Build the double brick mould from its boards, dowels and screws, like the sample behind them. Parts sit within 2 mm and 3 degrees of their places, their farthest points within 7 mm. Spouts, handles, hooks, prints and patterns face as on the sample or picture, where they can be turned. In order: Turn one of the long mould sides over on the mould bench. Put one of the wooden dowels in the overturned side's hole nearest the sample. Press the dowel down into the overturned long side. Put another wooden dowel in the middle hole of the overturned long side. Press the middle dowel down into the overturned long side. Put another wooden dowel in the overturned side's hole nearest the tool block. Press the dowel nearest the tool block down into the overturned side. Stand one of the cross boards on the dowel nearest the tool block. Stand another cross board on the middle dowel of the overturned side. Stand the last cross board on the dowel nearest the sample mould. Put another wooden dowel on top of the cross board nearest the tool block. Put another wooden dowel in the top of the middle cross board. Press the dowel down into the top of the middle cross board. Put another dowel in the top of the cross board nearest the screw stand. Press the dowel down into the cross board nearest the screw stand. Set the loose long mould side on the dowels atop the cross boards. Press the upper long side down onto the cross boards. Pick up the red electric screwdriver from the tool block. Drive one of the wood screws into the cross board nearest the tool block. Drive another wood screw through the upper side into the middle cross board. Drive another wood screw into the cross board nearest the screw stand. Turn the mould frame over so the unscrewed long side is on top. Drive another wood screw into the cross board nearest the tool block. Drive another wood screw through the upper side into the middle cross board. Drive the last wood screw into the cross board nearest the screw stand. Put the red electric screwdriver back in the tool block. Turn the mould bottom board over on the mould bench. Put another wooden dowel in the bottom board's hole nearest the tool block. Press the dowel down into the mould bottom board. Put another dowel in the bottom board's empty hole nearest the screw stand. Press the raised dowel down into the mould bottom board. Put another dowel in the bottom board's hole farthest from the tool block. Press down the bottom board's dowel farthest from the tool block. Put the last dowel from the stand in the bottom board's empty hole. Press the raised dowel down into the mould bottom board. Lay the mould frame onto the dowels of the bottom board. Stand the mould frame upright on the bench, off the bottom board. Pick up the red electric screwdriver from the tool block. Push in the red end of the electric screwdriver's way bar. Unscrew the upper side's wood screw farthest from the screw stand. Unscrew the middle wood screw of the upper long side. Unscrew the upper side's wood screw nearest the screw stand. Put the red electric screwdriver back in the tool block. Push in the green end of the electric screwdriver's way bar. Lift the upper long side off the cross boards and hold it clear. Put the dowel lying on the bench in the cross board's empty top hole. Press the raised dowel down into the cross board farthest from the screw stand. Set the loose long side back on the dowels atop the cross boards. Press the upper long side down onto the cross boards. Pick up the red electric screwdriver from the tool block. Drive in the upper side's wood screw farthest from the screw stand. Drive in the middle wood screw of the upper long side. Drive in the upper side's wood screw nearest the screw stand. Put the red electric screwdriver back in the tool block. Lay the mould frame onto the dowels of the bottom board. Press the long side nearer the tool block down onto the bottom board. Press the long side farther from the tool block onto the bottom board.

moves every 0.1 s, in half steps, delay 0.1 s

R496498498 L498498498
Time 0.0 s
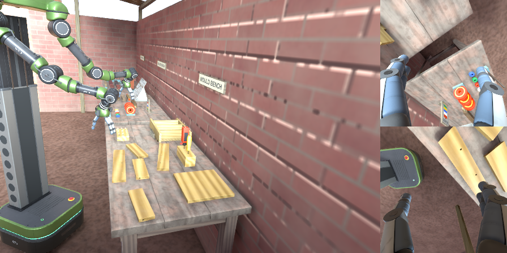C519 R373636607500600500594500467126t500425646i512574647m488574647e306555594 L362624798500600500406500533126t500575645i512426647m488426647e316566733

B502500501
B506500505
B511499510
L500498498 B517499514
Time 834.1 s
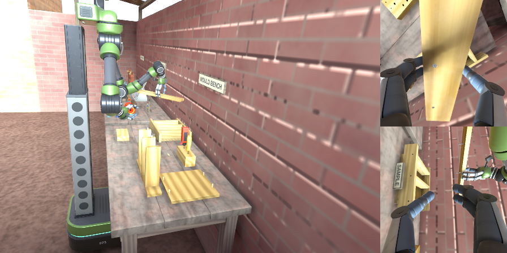C519 R407625686555505584501400506036t500473646i512525646m488526647e399582561 L448601741496600501542501591068t500543645i512457646m488457646e373596719

B500501501
hold
B500501500
hold
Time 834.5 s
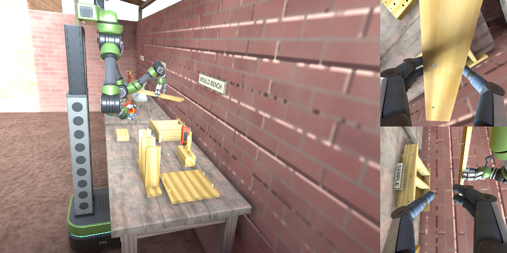C519 R407625687554505584501400506036t500473646i512525646m488526647e399582561 L448601742496600501542501591068t500543645i512457646m488457646e373596720

hold
hold
hold
Ri500501501
Rt500494502i500506502m500506502
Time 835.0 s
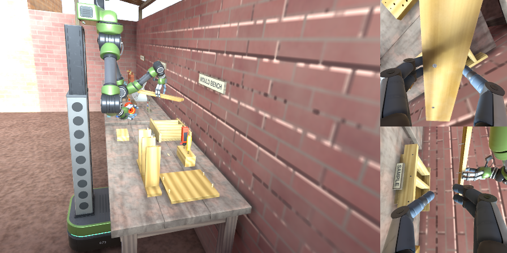C519 R407625687555505584501400506036t500473646i512525646m488526647e399582561 L448601742496600501542501591068t500543645i512457646m488457646e373596720

Rt500479504i500521504m500521504
Rt500466503i500534503m500537503
Rt500460499i500537500m500539499
Rt500471496i500531496m500530496
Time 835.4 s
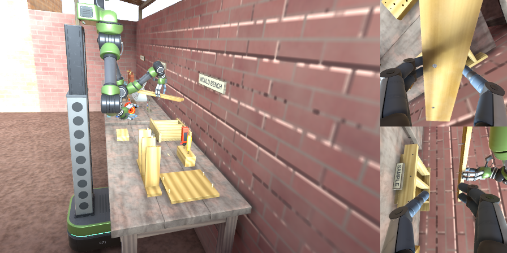C519 R407625687555505584501400506071t500456649i512543650m488544651e399582561 L448601742496600501542501591068t500543645i512457646m488457646e373596720

Rt500482496
hold
hold
R498502492486498505500t500503500i500497500m500498500
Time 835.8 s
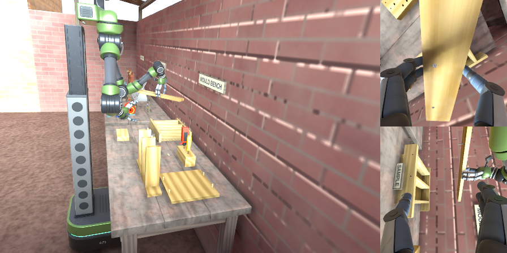C519 R407625687555505584501400506126t500426646i512573647m488573647e399582561 L448601742496600501542501591068t500543645i512457646m488457646e373596720

R497504484473496512500t500512500i500488500m500489500
R501506478463494516500
R505510476459492518500t500510499i500489499m500490499
R511514475459492518500t500510499i500490499m500491499
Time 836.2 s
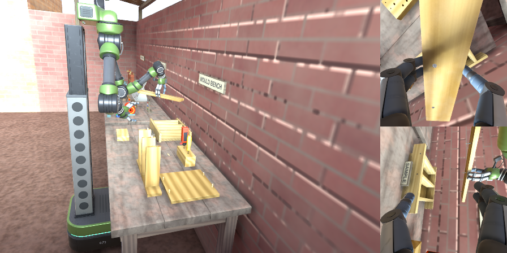C519 R407626685553518583506402518113t500434646i512563647m488564648e395581559 L448601742496600501542501591068t500543645i512457646m488457646e373596720

R516516473459492518500t500511500i500489500m500490500
R522520471461492518500t500512500i500488500m500489500
R530524468461492518500t500512500i500487498m500488500
R538530466459492518500t500512496i500488494m500489498
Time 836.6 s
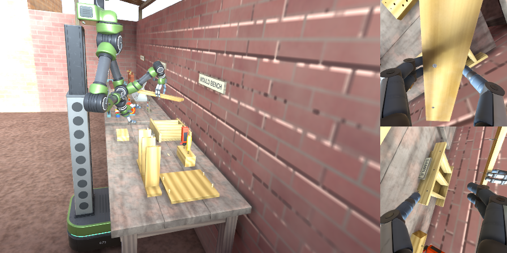C519 R411630679544547577516412545085t500448646i512549647m488552647e374582560 L448601742496600501542501591068t500543645i512457646m488457646e373596720

R544534465459492518500t500512491i500487488m500489493
R552538463459492518500t500513485i500488486m500488487
R558542461459492518500t500512488i500489490m500488486
R568546456459492516500t500511492i500490495m500489490
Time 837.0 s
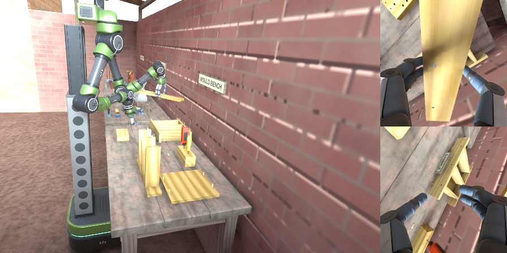C519 R417636673536566566522425563057t500462638i512534636m488538641e362586570 L448601742496600501542501591068t500543645i512457646m488457646e373596720

R573550454459492516500t500510497i500490498m500490495
R581554451459492516500t500509498i500488499m500491498
R587558451459494518500t500506499i500494499m500489499
R593560448459494516500t500506500i500495500m500495500
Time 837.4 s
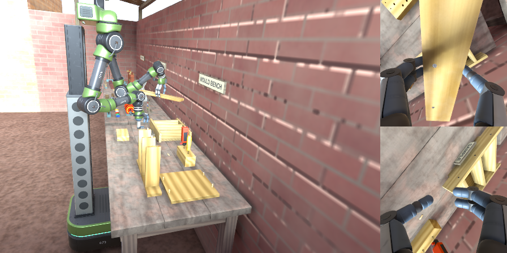C519 R430645665525583550525445580033t500474630i512523631m488526631e361593589 L448601742496600501542501591068t500543645i512457646m488457646e373596720

R595562448459494516500t500505500i500497500m500495500
R597564448461494514500t500502500i500498500m500499500
R597564448463494514500t500508495i500493497m500493497
R599564450465494514500t500503498i500498499m500498499
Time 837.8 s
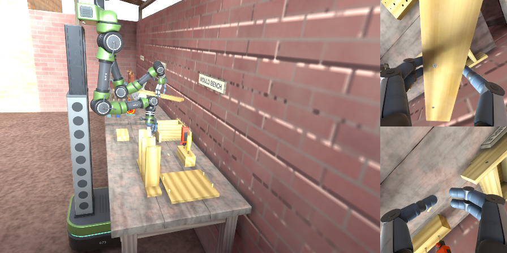C519 R446657656513595529526468591021t500480629i512517631m488519631e373599605 L448601742496600501542501591068t500543645i512457646m488457646e373596720

R599564450467494512500t500508496i500494498m500494498
R597562452469494512500t500498503i500503502m500501502
R590562457471494510500t500497503
R568566468478496507500
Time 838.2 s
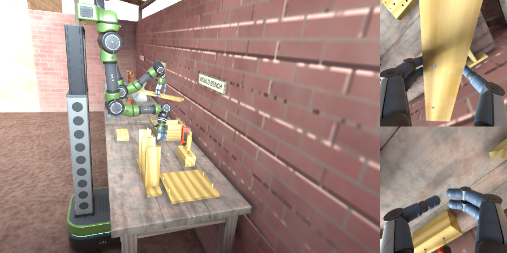C519 R464668647504599511524489596011t500486626i512513629m488515629e390599617 L448601742496600501542501591068t500543645i512457646m488457646e373596720

R541566480486498503500
R517548489
hold
hold
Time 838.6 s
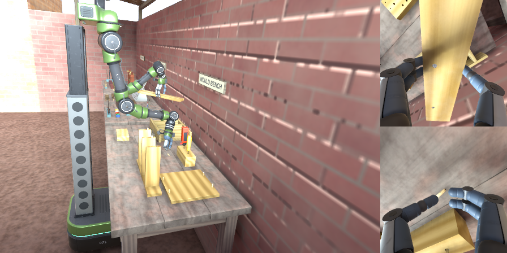C519 R473680642500600500523500597018t500482630i512517631m488517631e403597623 L448601742496600501542501591068t500543645i512457646m488457646e373596720

hold
hold
R498510500498510500500
R498522498498520500500
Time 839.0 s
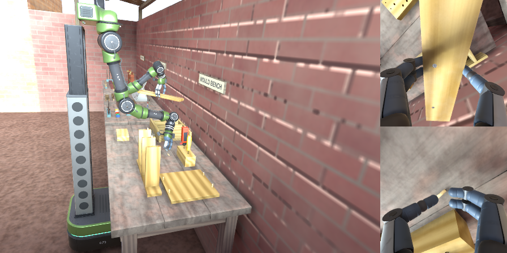C519 R473680642500600500523500597018t500482630i512517631m488517631e403597623 L448601742496600501542501591068t500543645i512457646m488457646e373596720

R498528498498522500500
R498528498500516500500
R498528498500510500500
R498524498
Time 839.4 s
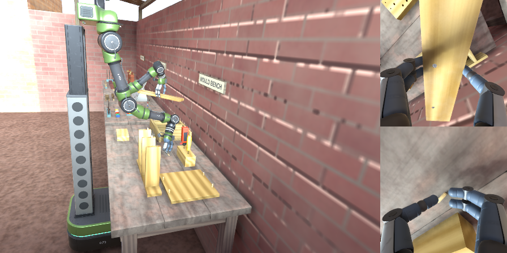C519 R473684642500600499533501594018t500482630i512517631m488517631e406596624 L448601742496600501542501591068t500543645i512457646m488457646e373596720

R500516500
hold
hold
hold
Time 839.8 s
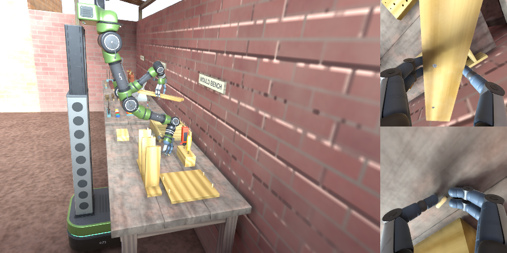C519 R473688642500600499535501593018t500482629i512517631m488517631e408596625 L448601742496600501542501591068t500543645i512457646m488457646e373596720

hold
R498500498
hold
hold
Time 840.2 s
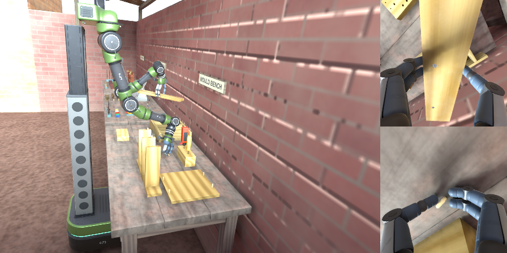C519 R473688642500600499535501594018t500482629i512517631m488517631e408596625 L448601742496600501542501591068t500543645i512457646m488457646e373596720

hold
hold
Rt500505500i500495500m500495500
hold
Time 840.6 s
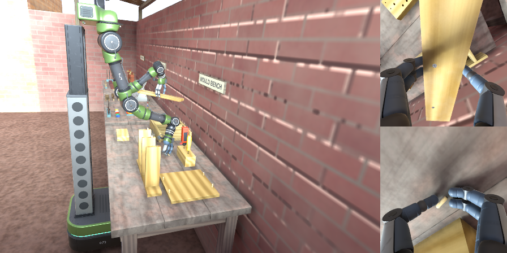C519 R473688642500600499535501594017t500482629i512517631m488517631e408596625 L448601742496600501542501591068t500543645i512457646m488457646e373596720

Ri500495500m500495500
R498500500t500505501i500495500m500495500
Rt500505501i500495500m500495500
Ri500495500m500495500
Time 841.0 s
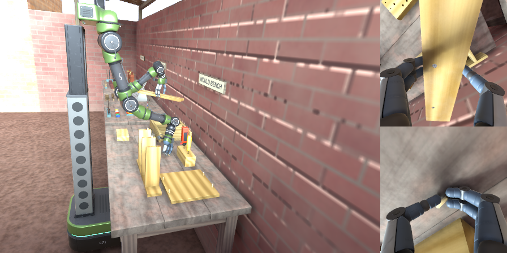C519 R473688641500600499535501594007t500487629i512512631m488511631e408596625 L448601742496600501542501591068t500543645i512457646m488457646e373596720

Rt500505500i500494500m500494500
Rt500501499i500499499m500499499
Rt500502498i500499498m500498498
Rt500502498m500498497
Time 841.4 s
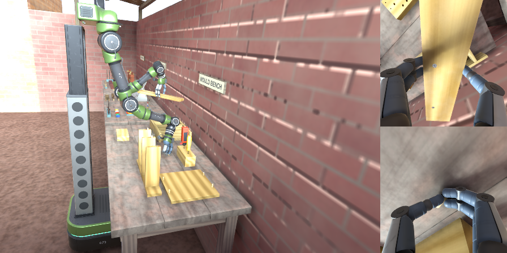C519 R473688641500600499535501594000t500492630i512506631m488508632e408596625 L448601742496600501542501591068t500543645i512457646m488457646e373596720

Rt500503499i500498499m500496498
hold
hold
hold
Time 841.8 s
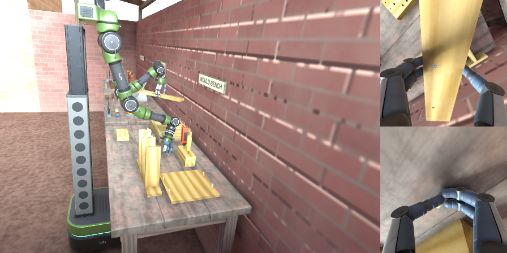C519 R473688642500600499535501594000t500493629i512505629m488508631e408596625 L448601742496600501542501591068t500543645i512457646m488457646e373596720

hold
hold
R498498500
R498492500
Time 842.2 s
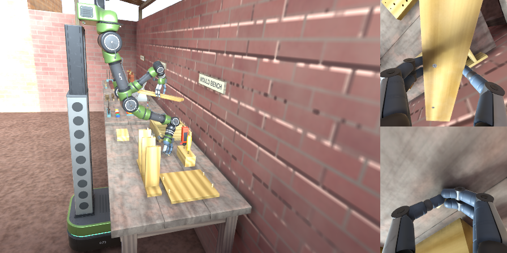C519 R473688642500600499535501594000t500493629i512505629m488508631e408596625 L448601742496600501542501591068t500543645i512457646m488457646e373596720

R498484498
R498478498
R498476498
R498474500
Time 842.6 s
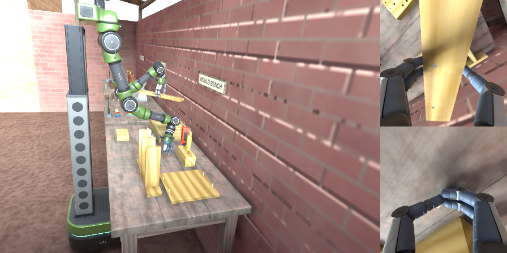C519 R473686641500600499535501594000t500493629i512505629m488508631e407596624 L448601742496600501542501591068t500543645i512457646m488457646e373596720

R498474500
R498480500m500495497
hold
hold
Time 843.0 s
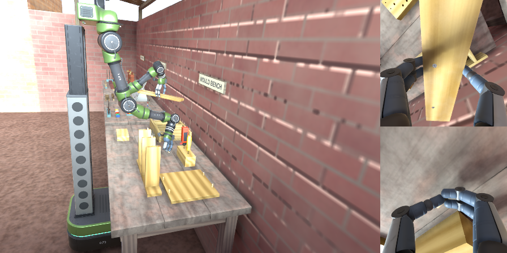C519 R473682642500600499535501594000t500493629i512505629m488508631e406596624 L448601742496600501542501591068t500543645i512457646m488457646e373596720

hold
R496482504504502498500
R493464514508506498500
R484456535518514495500
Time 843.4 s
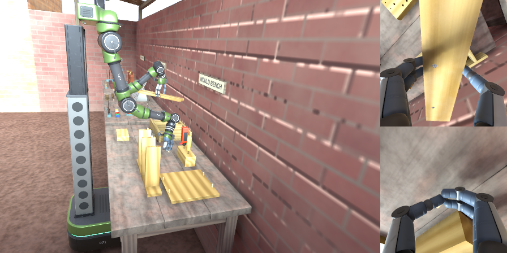C519 R473681642500600500536500593000t500493629i512505629m488508631e405597623 L448601742496600501542501591068t500543645i512457646m488457646e373596720

R477456555528520492500
R476458566533526490500
R478458569537528490500
R484458567537528490500
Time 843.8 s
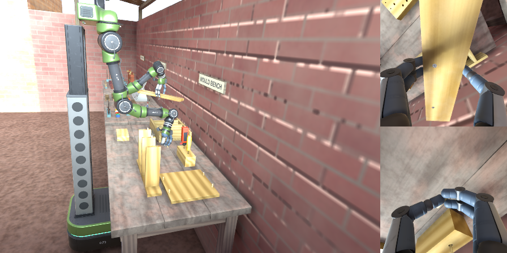C519 R470673652506599515547483587000t500493629i512505629m488508631e397598620 L448601742496600501542501591068t500543645i512457646m488457646e373596720

R486456567538528492500
R494452564538528492500
R496452560538528492500
R501450556537528490500
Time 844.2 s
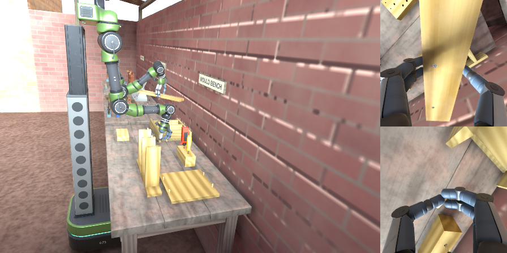C519 R468665664516592535559463572000t500493629i512505629m488508631e392599618 L448601742496600501542501591068t500543645i512457646m488457646e373596720

R505448554537528490500
R513444551537528490500
R517444547539528490500
R521442543539528490500
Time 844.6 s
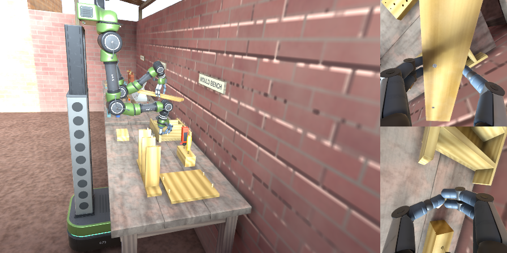C519 R470657673527583549566447553000t500493629i512505629m488508631e389599616 L448601742496600501542501591068t500543645i512457646m488457646e373596720

R524440539537528490500t500501500m500494496
R530436532537528490500
R536434528537528490500
R541432520537528490500
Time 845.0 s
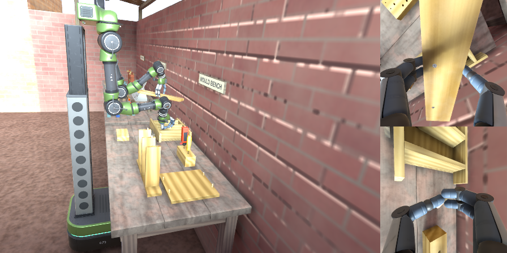C519 R474646680541569560569434528000t500493629i512505629m488508631e386600614 L448601742496600501542501591068t500543645i512457646m488457646e373596720

R545432513537528490500
R548430503537528490500
R552426495537530490500
R559422483537530490500
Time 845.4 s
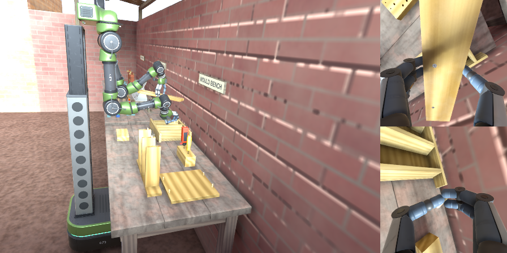C519 R483634683555552565568427501000t500493629i512505629m488508631e384600613 L448601742496600501542501591068t500543645i512457646m488457646e373596720

R562422468537528488500
R565420450535528488500
R564420432535526490500
R559424412531524490500
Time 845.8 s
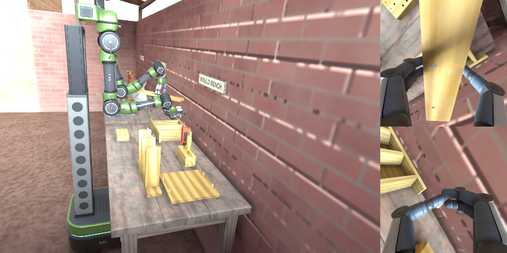C519 R495619677571531563560426470000t500493629i512505629m488508631e384600613 L448601742496600501542501591068t500543645i512457646m488457646e373596720

R552432399529522490500
R543442387524520493500
R533450380520516495500
R523456374516514495500
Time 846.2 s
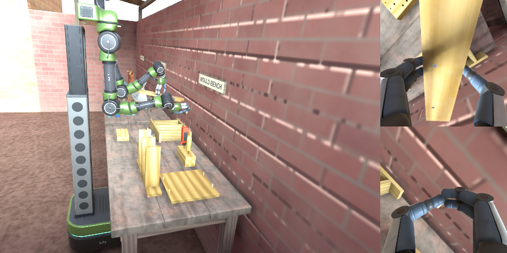C519 R504608662579519558552430452000t500493629i512505629m488508631e384600613 L448601742496600501542501591068t500543645i512457646m488457646e373596720

R514464371514512495500
R506472367510510495500
R498478366508506498500
R492484364506504498500
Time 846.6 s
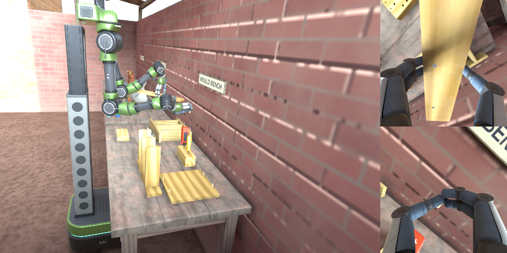C519 R508601637584511554546433442000t500493629i512505629m488508631e386600613 L448601742496600501542501591068t500543645i512457646m488457646e373596720

R488488370
R489492411
R491496454500502500500
hold
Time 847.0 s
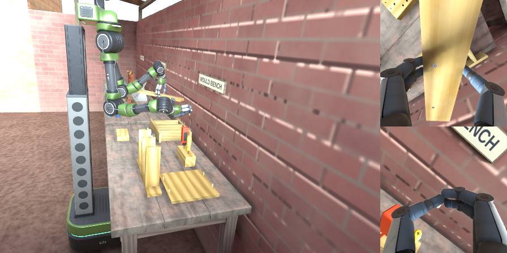C519 R507599618584510553545434440000t500493629i512505629m488508631e390599611 L448601742496600501542501591068t500543645i512457646m488457646e373596720

hold
hold
R498498502
hold
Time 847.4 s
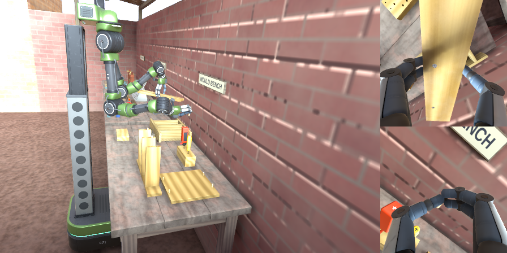C519 R506599616585510552545434440000t500493629i512505629m488508631e390599611 L448601742496600501542501591068t500543645i512457646m488457646e373596720

hold
hold
R498498502
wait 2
R498498500
hold
B499498496
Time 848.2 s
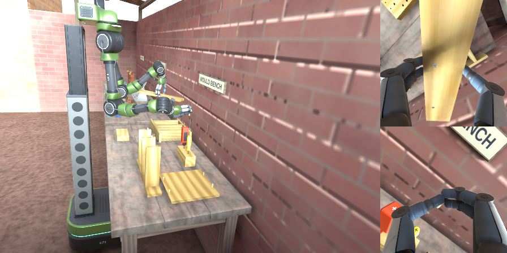C519 R507599616585510552545434440000t500493629i512505629m488508631e390599611 L448601742496600501542501591068t500543645i512457646m488457646e373596720

B496494484
B492488468
B487482453
B484477442
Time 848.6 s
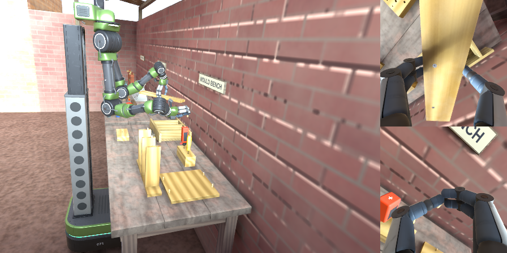C519 R503599603588510546541434437000t500493629i512505629m488508631e387599606 L452601732496600501548501588068t500543645i512458646m488457646e375596715

B482474434
B481474432
B481475434
B484478441
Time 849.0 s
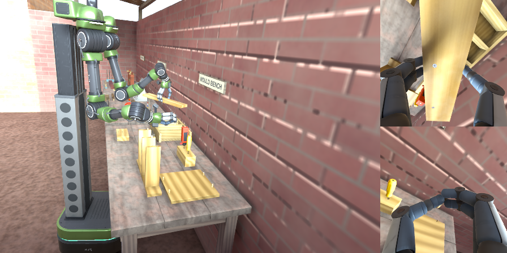C519 R484599559595510529528434430000t500493629i512505629m488508631e372599587 L460601695497600502564500577068t500543645i512457646m488457646e381596697

B487482452
B491488467
B496494484
hold
